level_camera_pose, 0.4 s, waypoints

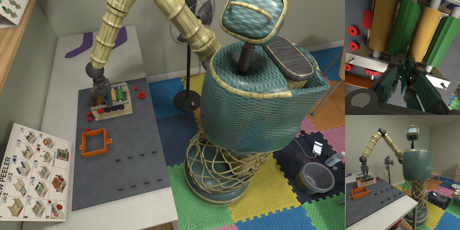R -409 886 761, 0 100 -2, 97 0 24, 7. Base. Camera 1012, -3 81 59, 100 4 0
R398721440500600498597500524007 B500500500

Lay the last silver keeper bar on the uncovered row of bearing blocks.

R398721440500600498597500524018
